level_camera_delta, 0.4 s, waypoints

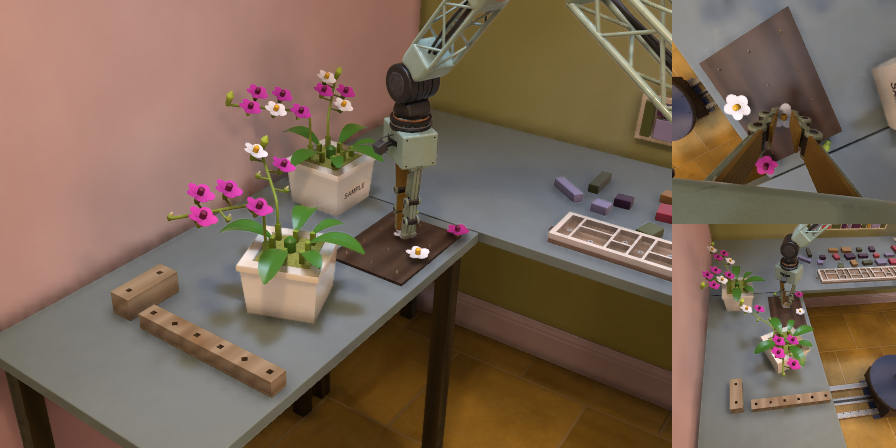R 165 880 1590, 0 100 0, -30 0 95, 25. Camera 921, 0 49 87, 100 -1 0

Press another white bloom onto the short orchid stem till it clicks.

R500500500500500500475
